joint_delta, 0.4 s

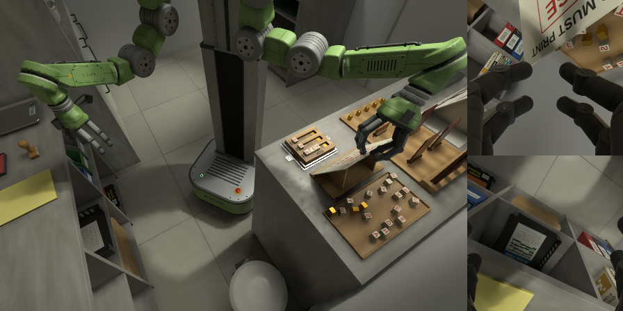R joints 7 -4 51 70 110 159 13, 503 -251 119, 0 0 -100, 0 100 0, 126, tips 18 -74 147, 18 74 147, -18 74 147, -18 -74 147. L joints 86 -9 85 34 106 -160 -83, 239 588 210, 50 -22 -84, -5 96 -28, 24, tips 18 20 147, 18 -20 146, -18 -19 146, -18 20 146. Torso joints 736. Base. Camera 750 458 736, -52 -30 -80, -45 89 -4

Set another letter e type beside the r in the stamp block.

R500507482514490511490500 L391790295317367503383501t500500500i500500500m500500500r500500500 T501 B500500500
